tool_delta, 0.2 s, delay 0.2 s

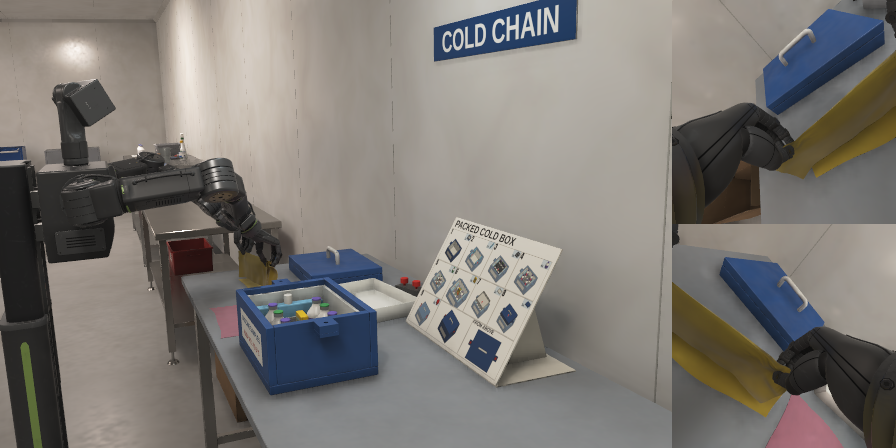R -226 468 1891, 0 100 0, 87 0 50, 2, tips 14 34 103, 18 49 105, 3 50 104, -10 46 102, -23 47 92. L -323 467 2056, 0 100 0, -87 0 -50, 0, tips 13 -36 102, 18 -48 105, 3 -47 104, -11 -45 103, -24 -46 92. Base. Camera 563, -1 18 98, 100 4 0

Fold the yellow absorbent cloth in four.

R485499514500501501498t500506498i499496499m500499500r500501500l500500500 L515499510t500496498i500504499m500500500r500500500l500500500 B500500500
